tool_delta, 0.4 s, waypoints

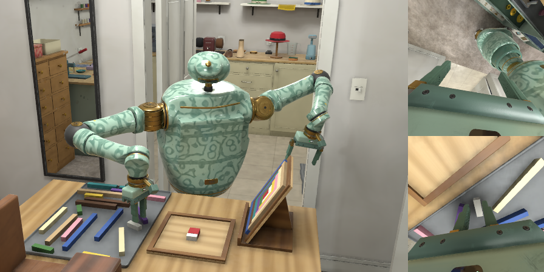R -205 749 1299, 0 100 0, -54 0 -84, 28. L 421 695 1696, -21 96 17, -98 -19 -10, 110. Base. Camera 806, 1 33 94, 100 -2 0

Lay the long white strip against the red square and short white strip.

R491502526501500503500 L500499500 B500500500
